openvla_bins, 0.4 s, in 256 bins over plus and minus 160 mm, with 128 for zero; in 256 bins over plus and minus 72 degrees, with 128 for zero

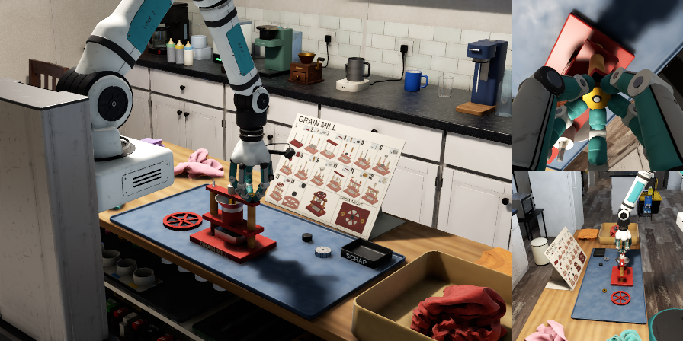R -12 60 1692, 0 94 33, -91 14 -40, 20, tips 0 -19 146, 17 -5 147, 11 14 146, -10 15 147, -18 -4 147. Base. Camera 804, 0 -94 -34

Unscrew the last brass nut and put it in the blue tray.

128 128 128 128 116 124 38 128 115 135 148 124 139 140 141 138 116 144 138 109 125 139 128 128 128
